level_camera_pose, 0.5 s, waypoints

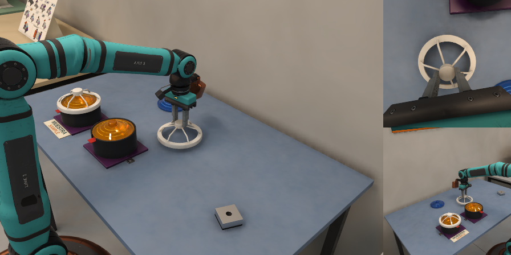R -28 677 1112, 0 100 0, -77 0 64, 36. Base. Camera 757, 1 53 85, 100 -2 0
R493669528500600500423500564036 B500500500

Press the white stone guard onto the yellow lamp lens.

R479645524500600500418500557000
